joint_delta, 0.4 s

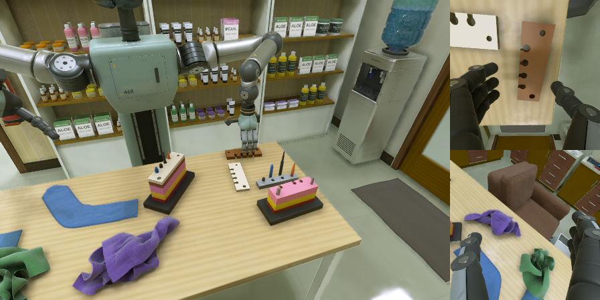R joints 54 117 -30 141 -36 5 -172, 478 -336 1163, 82 29 -50, 50 -79 36, 126, tips 0 -75 145, 23 74 147, 0 74 147, -23 74 147. L joints 132 78 -135 137 -81 2 132, 347 359 872, 2 0 -100, -97 25 -2, 77, tips 0 48 145, 23 -47 147, 0 -47 147, -23 -47 147. Torso joints 660. Base. Camera 1118 -110 1481, -73 35 -58, 43 91 1

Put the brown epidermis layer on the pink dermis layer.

R500500499500500499500500 L417525529506516442486501i500500500m500500500r500499500
